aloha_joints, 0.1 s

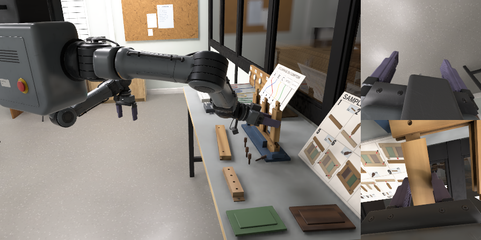R joints 85 84 -118 100 -5 -66 123, 503 -684 149, 52 -79 -33, 83 55 0, 44. L joints 23 -9 -9 87 -14 -111 25, 533 103 35, 0 0 -100, 0 -100 0, 94. Torso joints 417. Base. Camera -568 -884 578, 80 47 -37, 50 -87 -4
[0.393, -0.165, -0.161, 1.518, -0.245, -1.944, 0.442, 1.00, 1.491, 1.473, -2.064, 1.740, -0.085, -1.159, 2.148, 0.47, 0.417, 0.000, 0.000, 0.000]

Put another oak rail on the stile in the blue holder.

[0.393, -0.165, -0.161, 1.518, -0.245, -1.944, 0.442, 1.00, 1.482, 1.466, -2.070, 1.733, -0.069, -1.158, 2.147, 0.38, 0.417, 0.000, 0.000, 0.000]
